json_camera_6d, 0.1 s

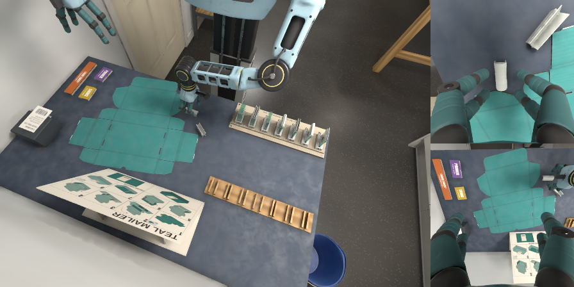R -377 -339 623, -2 43 90, 94 32 -14, 112, tips 19 -66 131, 19 66 131, -19 66 131, -19 -66 131. L -106 -166 933, -2 43 90, -42 81 -40, 39, tips 19 28 131, 19 -27 131, -19 -27 131, -19 27 131. Base. Camera 830, 2 -43 -90
{"right": {"position": [-0.377, -0.339, 0.623], "rotation": [0.351, -0.842, 0.410, 0.936, 0.323, -0.138], "gripper": 0.112, "thumb": [0.019, -0.066, 0.131], "index": [0.019, 0.066, 0.131], "middle": [-0.019, 0.066, 0.131], "ring": [-0.019, -0.066, 0.131]}, "left": {"position": [-0.106, -0.166, 0.933], "rotation": [0.906, 0.390, -0.167, -0.424, 0.813, -0.400], "gripper": 0.039, "thumb": [0.019, 0.028, 0.131], "index": [0.019, -0.027, 0.131], "middle": [-0.019, -0.027, 0.131], "ring": [-0.019, 0.027, 0.131]}, "base": [0.000, 0.000, 0.000]}

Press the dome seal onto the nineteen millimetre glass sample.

{"right": {"position": [-0.377, -0.339, 0.623], "rotation": [0.351, -0.842, 0.410, 0.936, 0.324, -0.138], "gripper": 0.112, "thumb": [0.019, -0.066, 0.131], "index": [0.019, 0.066, 0.131], "middle": [-0.019, 0.066, 0.131], "ring": [-0.019, -0.066, 0.131]}, "left": {"position": [-0.107, -0.163, 0.943], "rotation": [0.920, 0.361, -0.154, -0.392, 0.826, -0.405], "gripper": 0.039, "thumb": [0.019, 0.028, 0.131], "index": [0.019, -0.028, 0.131], "middle": [-0.019, -0.028, 0.131], "ring": [-0.019, 0.027, 0.131]}, "base": [0.000, 0.000, 0.000]}
